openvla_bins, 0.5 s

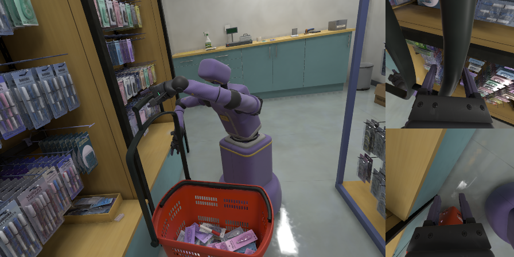R -120 166 1464, -20 83 52, 84 -13 52, 36. L -193 -125 918, -82 24 52, -43 -86 -27, 50. Camera 1169, -15 -91 -39

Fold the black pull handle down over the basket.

128 128 128 128 128 128 133 130 128 127 128 128 128 90
